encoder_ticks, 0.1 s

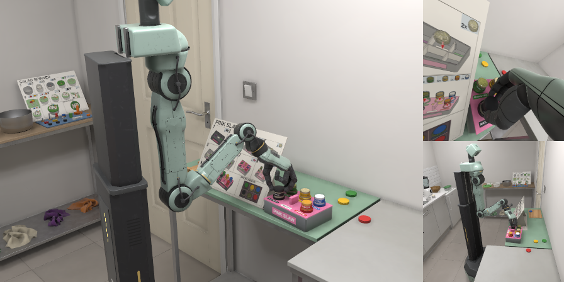R joints -4 -6 134 -21 -95 28, 484 -29 108, 2 0 -100, 85 -53 2, 35, tips 19 28 148, 31 83 150, 8 83 149, -14 51 68. Torso joints 702. Base. Camera -447 -1449 891, 39 86 -33, 90 -43 -4
2002,1978,3567,1810,970,2368,35,19,28,148,31,83,150,8,83,149,-14,51,68,702,0,0,2048

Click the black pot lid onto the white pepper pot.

2003,1975,3554,1811,977,2372,21,23,65,135,29,65,144,7,65,142,-14,51,68,701,0,0,2048
